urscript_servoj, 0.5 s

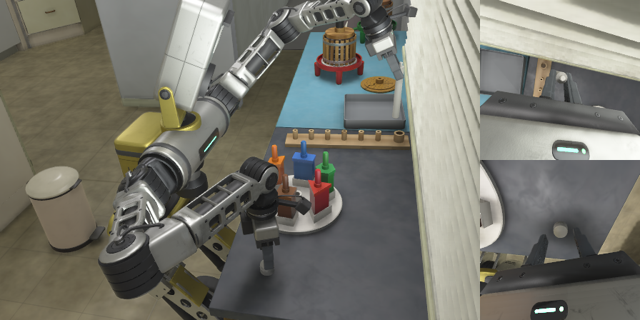R joints 118 61 -102 130 -72 91 -140, 323 -214 50, 0 0 -100, 47 -88 1, 50. L joints 141 44 -117 77 107 -87 34, 534 311 255, 43 5 -90, 12 -99 0, 17. Torso joints 220. Base. Camera 586 -871 765, -34 76 -55, 93 35 -10
servoj([2.0571, 1.0592, -1.7772, 2.2638, -1.2563, 1.5940, -2.4440]) # right
rq_move(139) # right
servoj([2.4573, 0.7724, -2.0426, 1.3435, 1.8611, -1.5180, 0.5925]) # left
rq_move(216) # left
set_torso([0.220])
set_base([0.000, 0.000, 0.0000])

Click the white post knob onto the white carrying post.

servoj([2.0565, 1.0600, -1.7776, 2.2645, -1.2573, 1.5931, -2.4442]) # right
servoj([2.5875, 0.6823, -1.9750, 1.5578, 1.9670, -1.5935, 0.8881]) # left
rq_move(255) # left
set_base([0.000, 0.000, 0.0001])
